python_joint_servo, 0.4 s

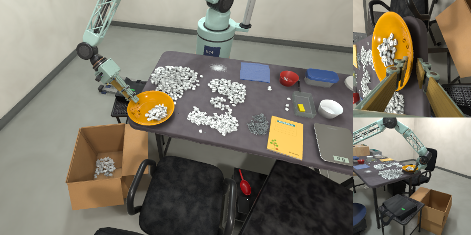R joints 39 60 77 43 71 -49, 826 -354 767, 18 68 -71, -18 -68 -71, 24. Torso joints 8. Base. Camera 1520 100 1561, -61 -18 -77, -26 97 -2
arm.servo_j([0.673, 1.050, 1.343, 0.755, 1.240, -0.850])
arm.gripper.move(0.024)
torso.move(0.008)
base.move(0.000, 0.000, 0.000)

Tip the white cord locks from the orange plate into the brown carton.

arm.servo_j([0.671, 1.051, 1.346, 0.758, 1.234, -0.852])
arm.gripper.move(0.000)
